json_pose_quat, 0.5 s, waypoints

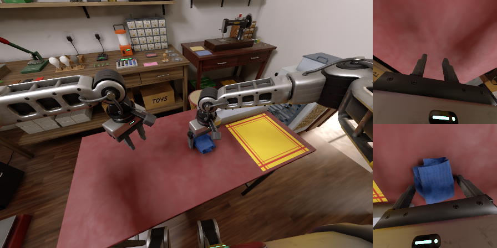R 423 -119 22, 0 0 -100, -36 93 0, 104. L 391 126 102, -1 0 -100, -75 66 0, 39. Base. Camera 119 -10 456, 68 -9 -73, -13 -99 0
{"right": {"position": [0.423, -0.119, 0.022], "rotation": [0.000, 0.182, -0.983, -0.001], "gripper": 0.104}, "left": {"position": [0.391, 0.126, 0.102], "rotation": [0.004, 0.413, -0.911, 0.000], "gripper": 0.039}, "base": [0.000, 0.000, 0.000]}

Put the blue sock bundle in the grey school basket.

{"right": {"position": [0.424, -0.119, 0.013], "rotation": [0.000, 0.183, -0.983, -0.001], "gripper": 0.072}}
